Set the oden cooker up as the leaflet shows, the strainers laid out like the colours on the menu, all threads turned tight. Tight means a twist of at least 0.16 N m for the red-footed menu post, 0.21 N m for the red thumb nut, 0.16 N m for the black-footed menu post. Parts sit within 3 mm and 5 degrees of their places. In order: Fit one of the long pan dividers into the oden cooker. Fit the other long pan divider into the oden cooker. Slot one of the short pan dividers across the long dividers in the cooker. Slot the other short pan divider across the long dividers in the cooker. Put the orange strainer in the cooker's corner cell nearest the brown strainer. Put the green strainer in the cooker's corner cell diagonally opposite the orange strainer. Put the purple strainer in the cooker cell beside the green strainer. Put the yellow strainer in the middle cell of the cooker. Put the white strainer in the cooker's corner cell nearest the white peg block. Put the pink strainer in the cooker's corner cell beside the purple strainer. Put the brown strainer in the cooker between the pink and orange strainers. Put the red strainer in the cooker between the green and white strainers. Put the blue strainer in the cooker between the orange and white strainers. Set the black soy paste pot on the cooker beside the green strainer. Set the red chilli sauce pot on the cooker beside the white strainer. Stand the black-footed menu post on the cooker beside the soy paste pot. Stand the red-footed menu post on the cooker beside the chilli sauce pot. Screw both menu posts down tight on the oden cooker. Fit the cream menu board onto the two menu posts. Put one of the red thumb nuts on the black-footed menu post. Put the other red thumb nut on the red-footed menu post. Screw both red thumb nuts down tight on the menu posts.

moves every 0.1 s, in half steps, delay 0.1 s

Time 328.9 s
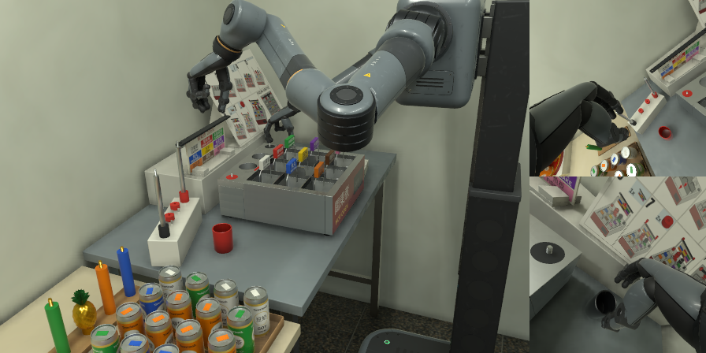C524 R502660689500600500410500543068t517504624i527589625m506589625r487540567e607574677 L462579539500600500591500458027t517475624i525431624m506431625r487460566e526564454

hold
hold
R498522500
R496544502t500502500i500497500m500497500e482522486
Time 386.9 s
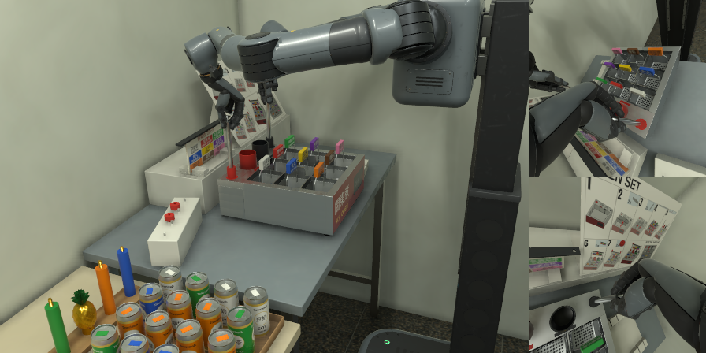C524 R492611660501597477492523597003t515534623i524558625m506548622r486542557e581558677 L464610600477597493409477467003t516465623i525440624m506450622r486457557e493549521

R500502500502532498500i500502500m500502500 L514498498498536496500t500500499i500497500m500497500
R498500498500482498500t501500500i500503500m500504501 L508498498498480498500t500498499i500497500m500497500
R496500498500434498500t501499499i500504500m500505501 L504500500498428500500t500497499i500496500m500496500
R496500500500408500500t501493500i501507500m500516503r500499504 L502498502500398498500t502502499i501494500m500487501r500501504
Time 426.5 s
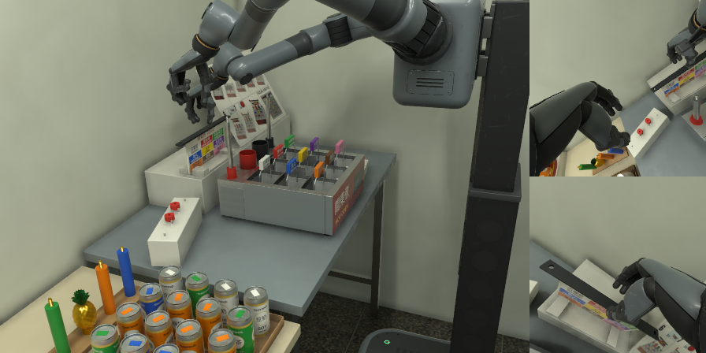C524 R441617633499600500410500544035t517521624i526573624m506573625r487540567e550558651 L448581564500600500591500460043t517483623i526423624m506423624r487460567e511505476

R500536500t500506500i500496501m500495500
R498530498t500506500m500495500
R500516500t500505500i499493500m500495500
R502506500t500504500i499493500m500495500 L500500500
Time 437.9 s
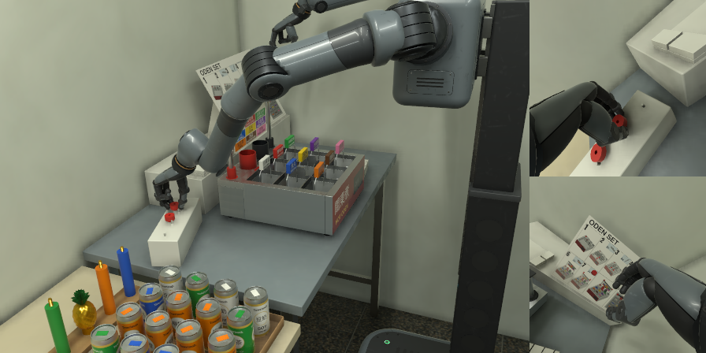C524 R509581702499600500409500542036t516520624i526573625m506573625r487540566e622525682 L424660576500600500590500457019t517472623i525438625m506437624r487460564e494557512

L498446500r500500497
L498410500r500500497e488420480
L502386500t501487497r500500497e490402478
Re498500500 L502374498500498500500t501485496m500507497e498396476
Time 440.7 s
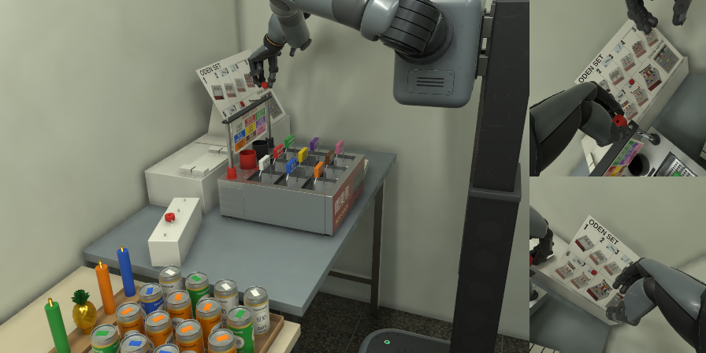C524 R509581702499600500409500542036t516520624i526573625m506573625r487540566e622525682 L493597661500600500571500429019t518473623i525438625m506437624r486458557e509519556

hold
L502500500
hold
hold
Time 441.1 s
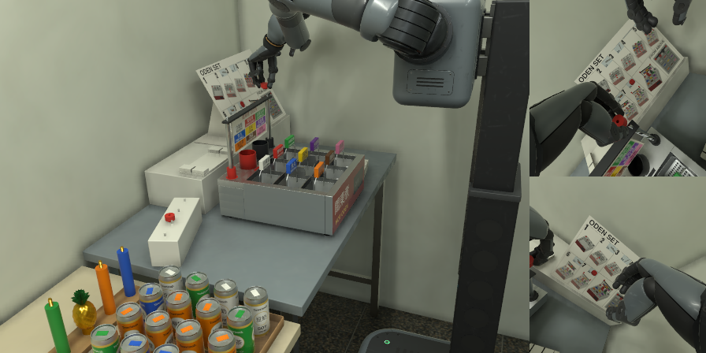C524 R509581702499600500409500542036t516520624i526573625m506573625r487540566e622525682 L493597661500600500571500429019t518473623i525438625m506437625r486458557e509519556

hold
hold
R502500500
L502500500
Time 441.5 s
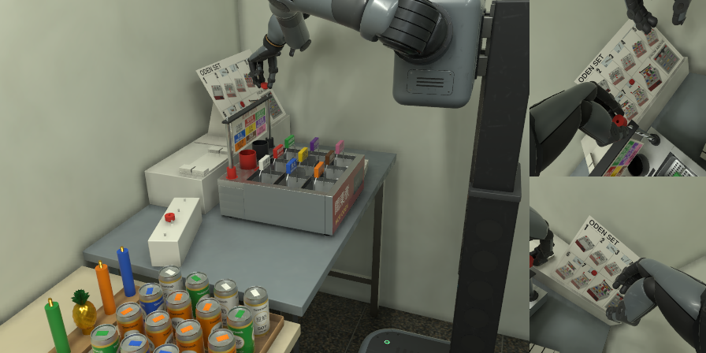C524 R509581702499600500409500542036t516520624i526573625m506573625r487540566e622525682 L493597660500600500571500429019t518473623i525438625m506437625r486458557e509519556

L506504502498500498500
L508508502
L506510502
R498500498 L502510500
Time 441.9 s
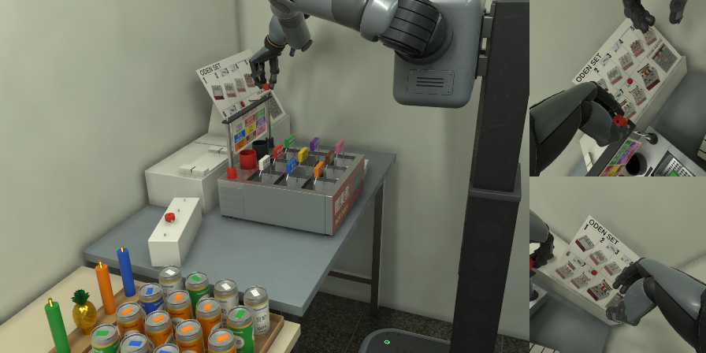C524 R509581702499600500409500542036t516520624i526573625m506573625r487540566e622525682 L494599661501600499571499429019t518473623i525438625m506437625r486458557e509520557

L500510500
L500510500
R500498500 L502510500
L502510500
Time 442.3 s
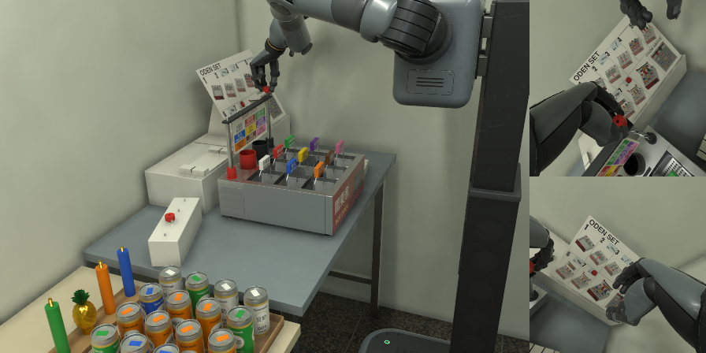C524 R509581702499600500409500542036t516520624i526573625m506573625r487540566e622525682 L494601661501600499571499429019t518473623i525438625m506437625r486458557e509521557

L500510498
L500508498
hold
Lt501486496
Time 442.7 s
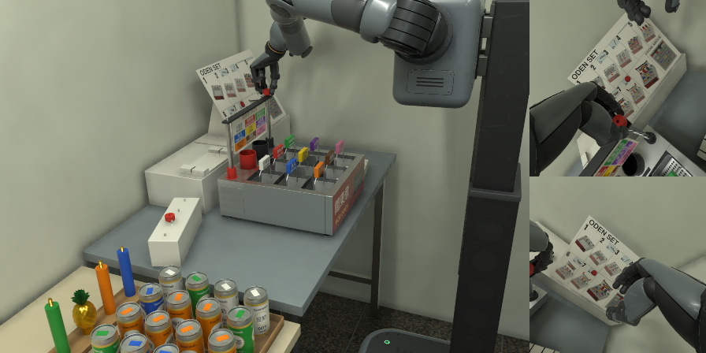C524 R509581702499600500409500542036t516520624i526573625m506573625r487540566e622525682 L494603661501600499571499429019t518472623i525438625m506437625r486458557e509522558

Lt501487497
hold
L502500498500516498500
L502500498500548498500e484500480
L502502498500570500500
L502500498500574500500t501485496i499508497m500507497
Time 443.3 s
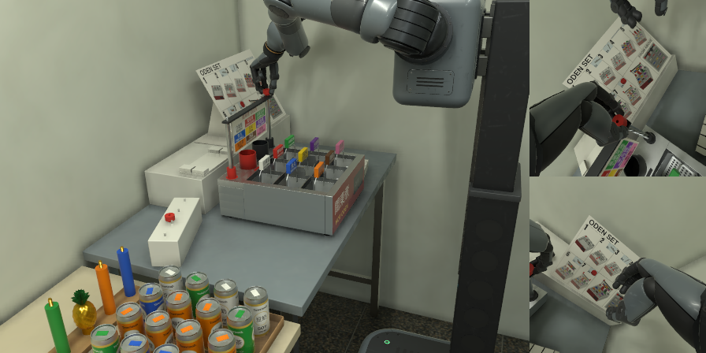C524 R508581702499600500409500542036t516520624i526573625m506573625r487540566e622525682 L494603661501600499552498415019t518472624i525438625m506437625r486458557e506523554

L502500498500572500500t501484495i499509497m500508497
R502500500 L504502498500568500500t501482495i499510497m500509497
L504502500500568500500e486574492
L502502500498570502500m500509496e498592502
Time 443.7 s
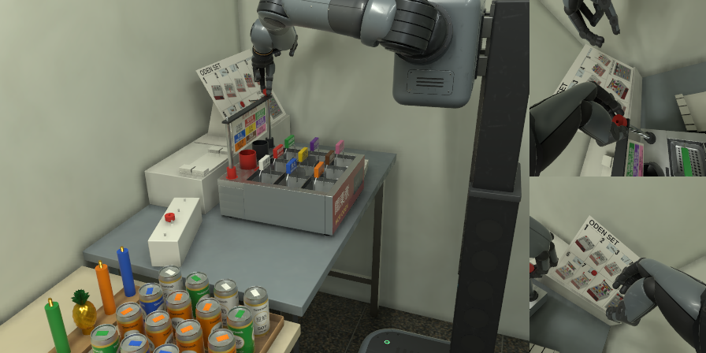C524 R509581702499600500409500542036t516520624i526573625m506573625r487540566e622525682 L495603661500600499502499400018t517472623i525438625m506437625r486458557e503533551

L500502498498576502500
R502500502 L502502498500564500500
L502502498500532500500
hold
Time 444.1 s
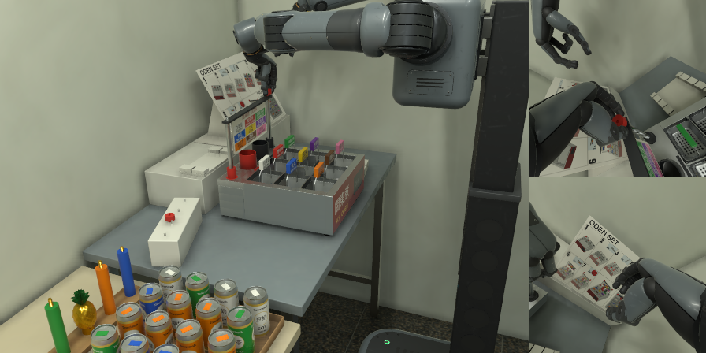C524 R509581702499600500409500542036t516520624i526573625m506573625r487540566e622525682 L495603661500600499456499410018t517473624i525439625m506437624r486458557e506544556

hold
L500498498500500500500
hold
hold
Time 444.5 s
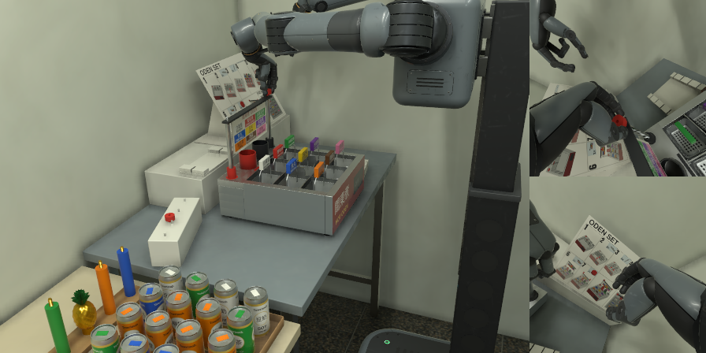C524 R509581702499600500409500542036t516520624i526573625m506573625r487540566e622525682 L494602661500600499454499411018t517472624i525438625m506437624r486458557e507544556

hold
Lt502484495i499508497m500507497
L502500500t501493499i500503499m500503499
L502502500t500501500i500499500m500499500
Lt500501500i500499500
Lt500501500i500498500m500498500
Lt500502500i500498500m500498500
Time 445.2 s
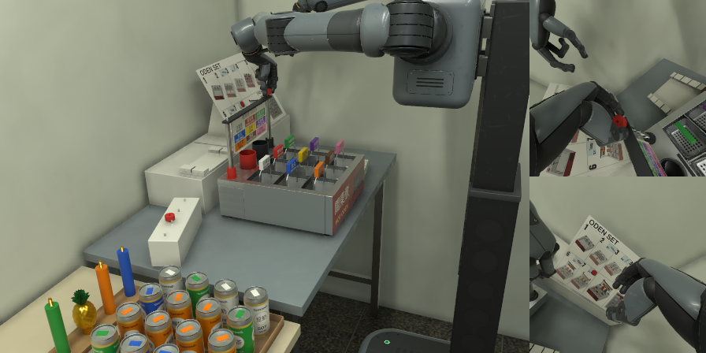C524 R509581702499600500409500542036t516520624i526573625m506573625r487540566e622525682 L495603661500600499454499411022t517475624i525437625m506435625r486458557e507544557

Lt500504500i500495500m500496500
Lt500509500i501489500m500491500r500501505
Lt500506500i501491500
Lt500502500r500501505
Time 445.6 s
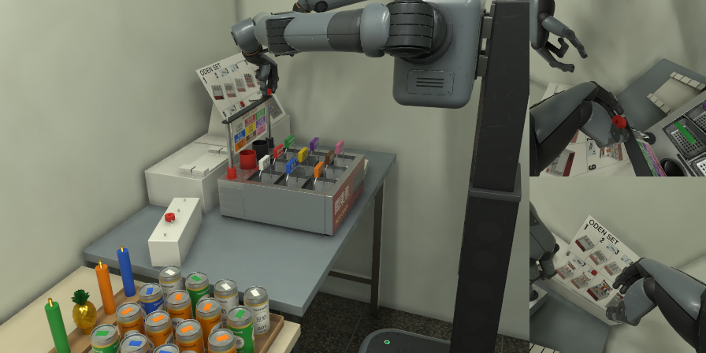C524 R509581702499600500409500542036t516520624i526573625m506573625r487540566e622525682 L495603661500600499454499411036t517481624i526429625m506428625r487458559e507544557

Lm500499500r500501505
Lr500501505
hold
hold
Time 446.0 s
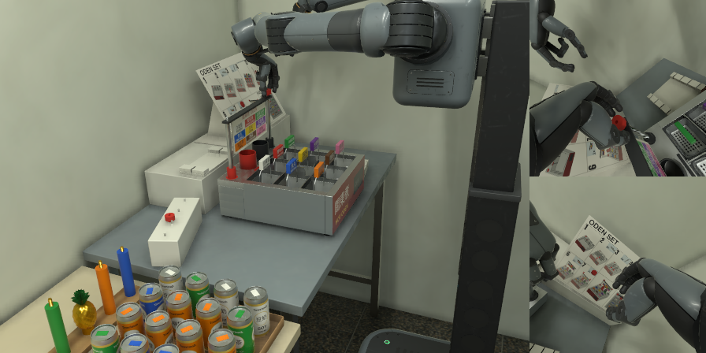C524 R509581702499600500409500542036t516520624i526573625m506573625r487540566e622525682 L495603661500600499454499411039t517481624i526426625m506426625r487460566e507544557

hold
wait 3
R496488490500486500500t500499500i500502500m500502500 L496464492500496500500
R492478480500470500500 L486432478500490500500
R488488464500448500500i500501500 L462438444500476500500
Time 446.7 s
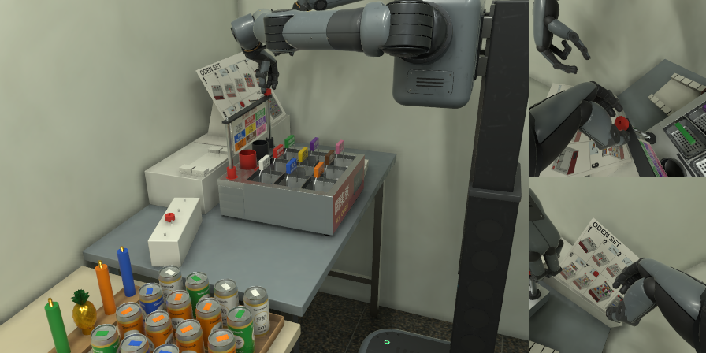C524 R508579700499600500405500532038t516520624i526574625m506574625r487540566e622525682 L493595659500600499458499409039t517481624i526425625m506426625r487460566e504540553

R484506450500426500500e492504502 L439462410500462500500e445458390
R478514442500414500500e466516508 L427482392500454500500e453458374
R474514442500410500500 L423496388500452500500e467464378
R478518442500408500500 L425502388500452498500e479476386
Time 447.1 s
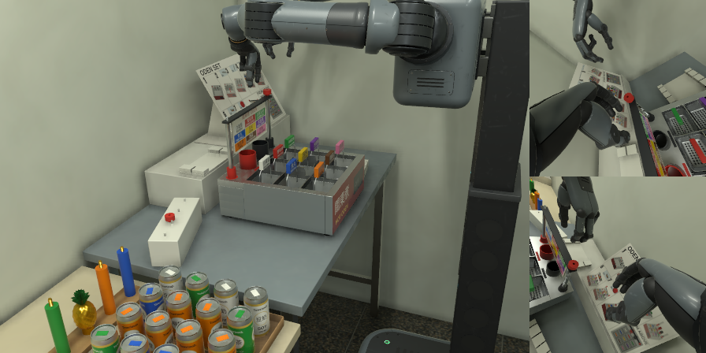C524 R504581689500600500404500472038t516520624i526575625m506575625r487540566e615528684 L478590637499600499489499401039t517481624i526425625m506426625r487460566e494532527

R480516444500408500500 L427500392500452498500e491476394
R480516446500408500500 L427500394500452500500e501478400
R480516444500410500500 L427500392500452500500e507480410
R480516442500410500500 L425502390500450498500e512486418
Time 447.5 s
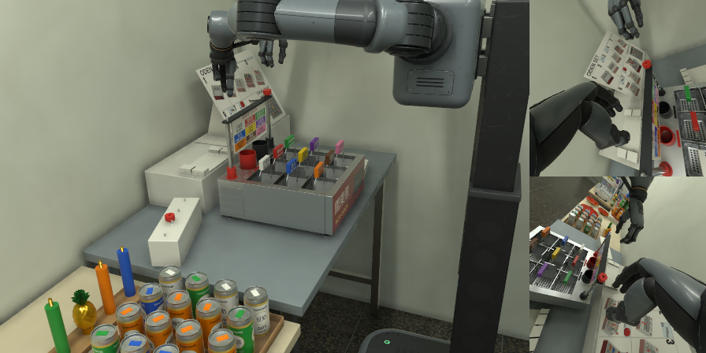C524 R499585676500600500444500417038t516520624i526575625m506575625r487540566e597536684 L462590613499600499526500404039t517481624i526425625m506426625r487460566e493527505

R478516444500410500500 L425500390500452500500e516490424
R478518446500410500500 L425500390500452500500e520492428
R480518448500414500500 L427500392500452500500e520494438
R486514456500430500500 L427500390500450500500e520496446
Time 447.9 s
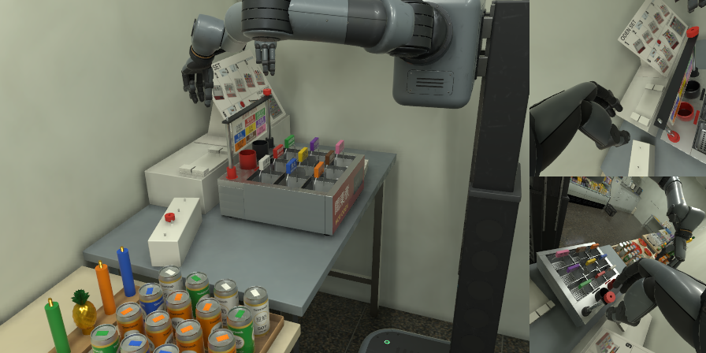C524 R494589664499600500508500400038t516520624i526575625m506575625r487540566e576541677 L445590590500600500560500420039t517481624i526425625m506426625r487460566e497525489

R490512466500448500500 L427502392500452500500e520500452
R494516480500468500500 L429516394500454500500e516508462
R498522494502486500500 L435536402498456500500e510514474
R500516500 L448568422498464500500e504526484
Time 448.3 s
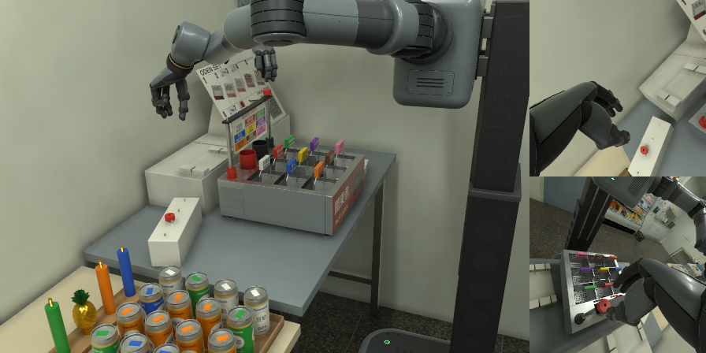C524 R493593659500600500535500406038t516520624i526575625m506575625r487540566e568543672 L430594566500600500584500446039t517481624i526425625m506426625r487460566e501527480

L462600446500474500500e492542502
L480622470500486500500e488556510
L494628490e486560518
L500634498
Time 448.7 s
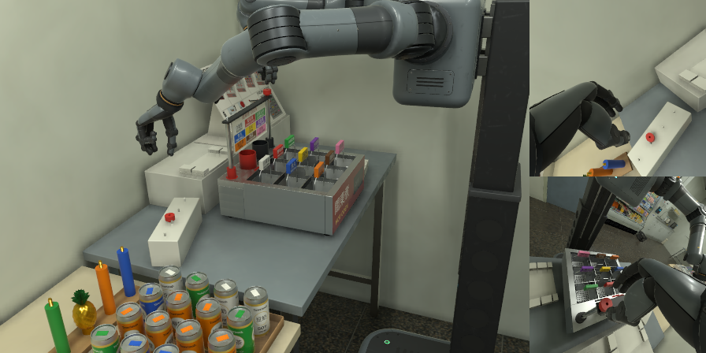C524 R493593659500600500535500406038t516520624i526575625m506575625r487540566e568543672 L424619558501600500590499457039t517481624i526425625m506426625r487460566e499537482

L502630502500500502500
L504626502
L504610504
L502578504e500550524
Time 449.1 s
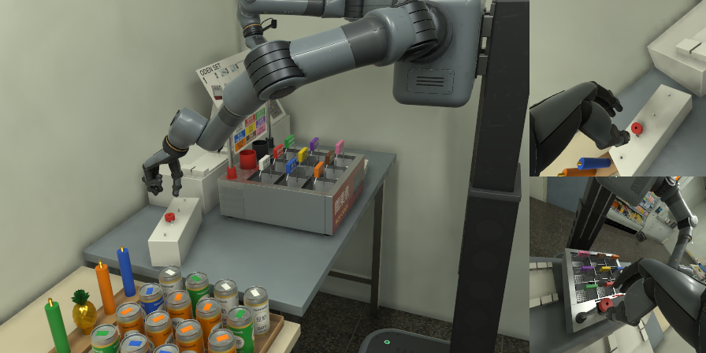C524 R493593659500600500535501406038t516520624i526575625m506575625r487540566e568543672 L424646558500600500591500458039t517481624i526425625m506426625r487460566e498554488

L502546502
L502520502
L502506502
hold
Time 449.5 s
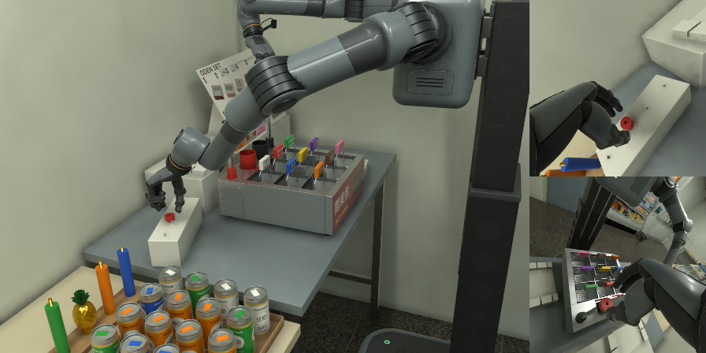C524 R493593659499600500535500406038t516520624i526575625m506575625r487540566e568543672 L424652559500600500591500458039t517481624i526425625m506426625r487460566e498558490

hold
hold
L496514502
L494530504t500496500i500503500m500503500
L496536504t500494500i499505500m500505500
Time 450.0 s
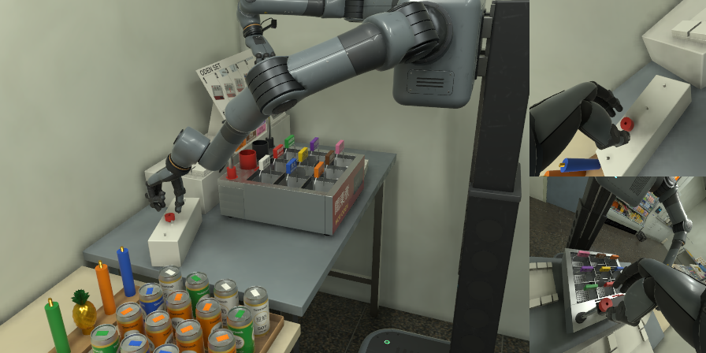C524 R493593659500600500535501406038t516520624i526575625m506575625r487540566e568543672 L423654559500600500591500458038t517481624i526426625m506426625r487460566e498561492

L496530502t500494500i499505500m500505500
L498516500t500495500i499506500m500505500
L502506500t500495500i499506500m500505500
Lt500496500i499506500m500505500
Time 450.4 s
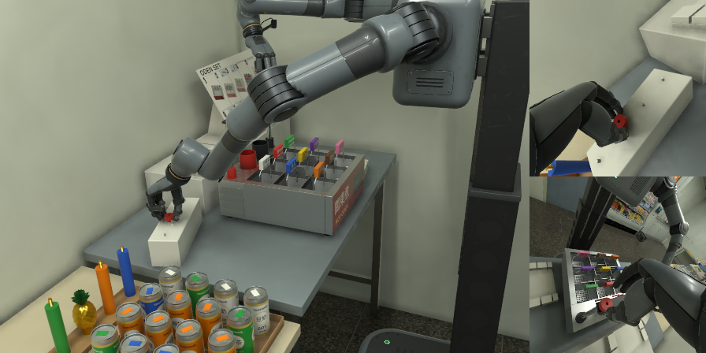C524 R493593659500600500535500406038t516520624i526575625m506575625r487540566e568543672 L423660559500600500591500458025t517474624i525433625m506432625r487460566e498564494

Lt500501500i500501500m500505500
Lm500505500
Lm500505500
Lt501491498i500505499m500502499
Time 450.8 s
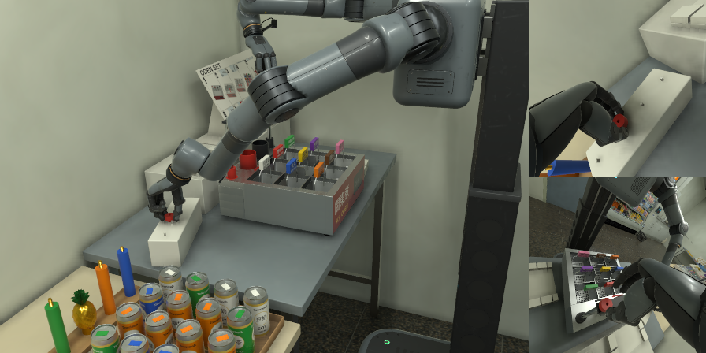C524 R493593659500600500535500406038t516520624i526575625m506575625r487540566e568543672 L423660559500600500591500458022t517475624i525434625m506438625r487460566e498564494

Lt501485497i499508498m500502498r500500497
Lt501488497i500506498
Lt501488497i499507498m500504498r500500497
Lt501487497i499508498m500505498r500500497
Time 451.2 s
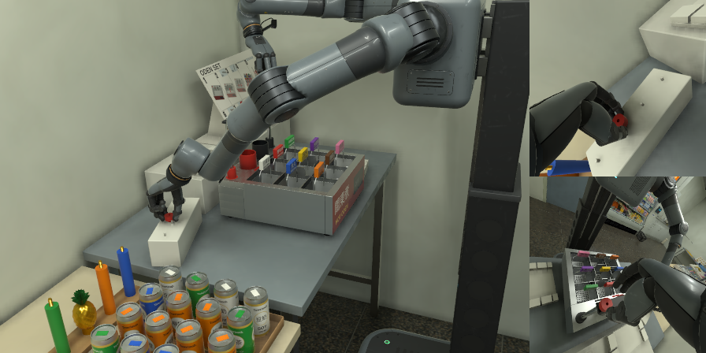C524 R493593659500600500535500406038t516520624i526575625m506575625r487540566e568543672 L423660559500600500591500458019t516472624i525435625m506437624r487460564e498564494

Lt501486497r500500497
Li499509498m500506498r500500497
Lt502486496r500500497
hold
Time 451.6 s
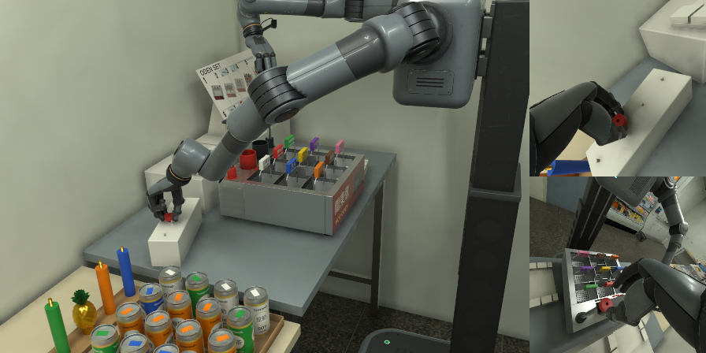C524 R493593659500600500535500406038t516520624i526575625m506575625r487540566e568543672 L423660559500600500591500458019t516472624i525435625m506437624r487460560e498564494

R500504500 L500494500t503485496r500499498
R500520500 L500464500i499510497r500499498
R498536502t500503500i500497500m500497500 L502428502m500507497
R500542502t500509500i499491500m500492500 L510398510t502483495r500499499e490426472
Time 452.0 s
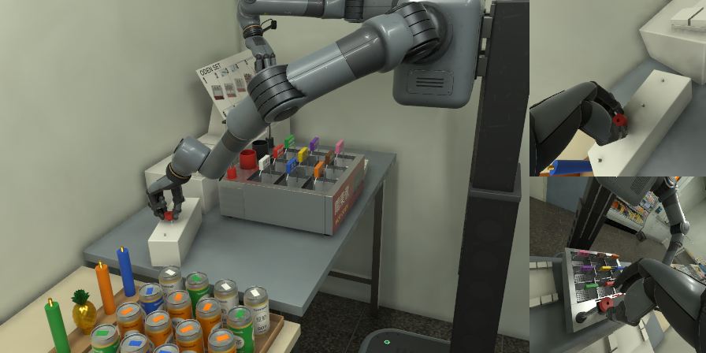C524 R493596659500600500535500406038t516520624i526574625m506575625r487540566e568545672 L423654559500600500591500458019t516472624i525435625m506438624r487459557e498559490

R502536500t500512500i499488500m500488500 L522386520t502482495i499511497m500507497
R502520500t500511500i499488500m500488500 L536384536r500499499
Rt501502499i500500499m500500499 L552394550
Rt502511496i500497498m500500498r500500498 L562408562
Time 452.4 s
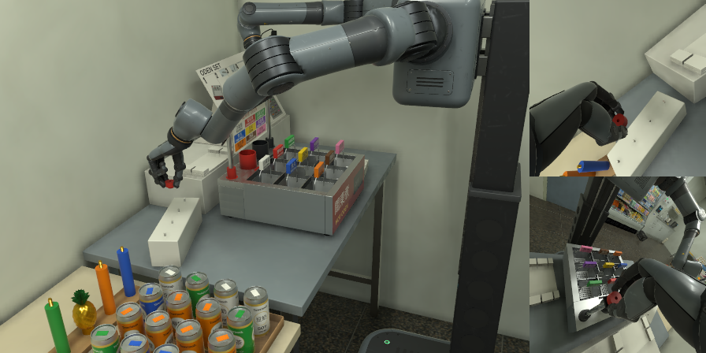C524 R493602660500600500535500406020t516527624i525564626m506563625r487540566e567547671 L429630565499600500591501458018t516471624i525435625m506438624r486458556e497544485

R500502498t503521492i499493496m500496496r500500497 L570420570e494460508
Rt503524492i499490497m500492497r500500497 L576426576
Rt503524492i499488497m500491497r500500497 L578430576
Rr500500497 L580430574
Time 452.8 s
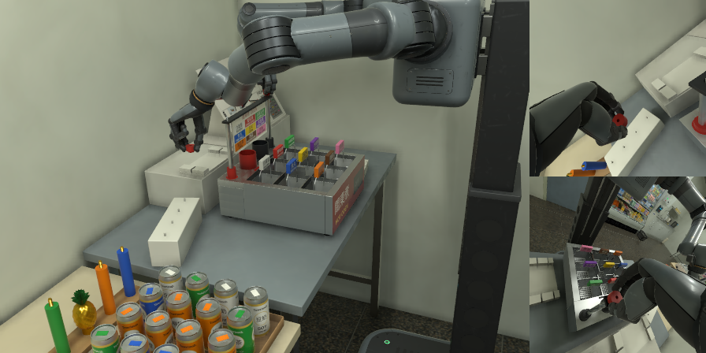C524 R492603660500600500535500406018t516529623i525565624m506563623r487540563e567547671 L445613581499600500591501458018t516471624i525435625m506438624r486457556e496537488

Rt504523492i499488496r500500497 L578430574e488472542
Rt504524492r500500497 L570438568
L560448560
Rr500501498 L540476538
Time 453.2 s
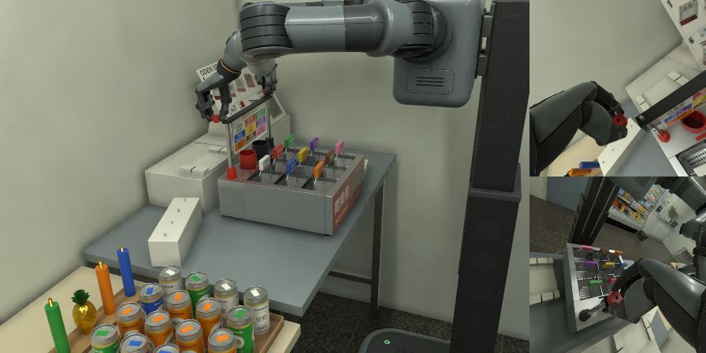C524 R493603660500600500535500406018t516529623i525564624m506562623r487540559e567547671 L461598596499600500591501458018t516471624i525435625m506438624r486457556e494532496

L520502518
L506508504
Ri499489497r500501499
hold
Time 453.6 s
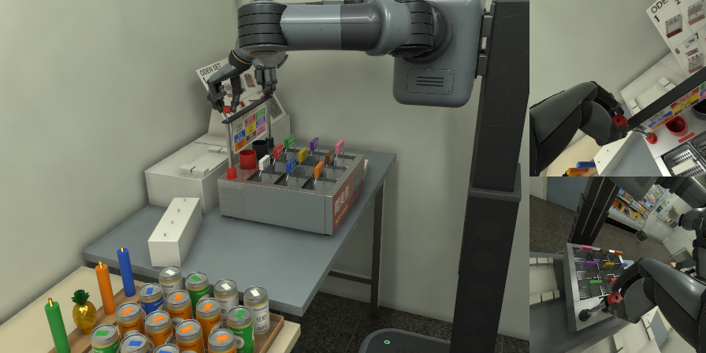C524 R493603660500600500535501406018t516529623i525564624m506562623r487541558e567547671 L465598600499600500591500458018t516471624i525435625m506438624r486457556e493533499

hold
hold
L500500498
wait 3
Lt504482494i499512496
hold
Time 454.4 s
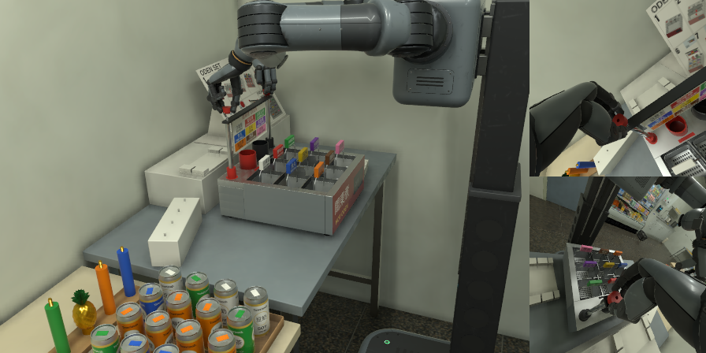C524 R493603660500600500535501406018t516529623i525564624m506562623r487542557e567547671 L465598600500600500591500457018t516471624i525435625m506438624r486457556e493533498

hold
hold
hold
L500504498
L498508498500500498500
